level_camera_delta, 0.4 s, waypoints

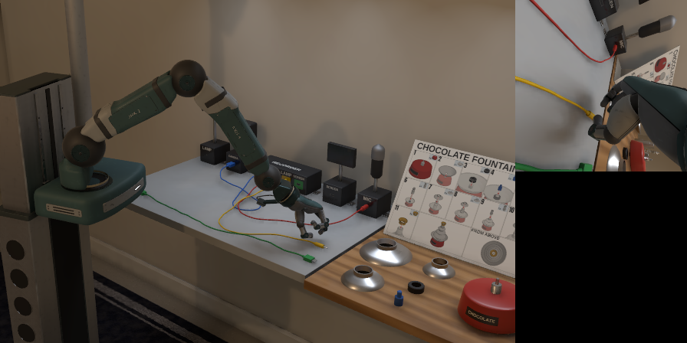R 183 919 1804, 30 88 -38, 82 -3 57, 11, tips 17 28 107, 18 65 108, 6 43 74. Base. Camera 946, 0 37 93, 100 -1 0

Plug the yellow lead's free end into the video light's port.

R507525489500502500501t500500500i500500500m500500500 B500500500
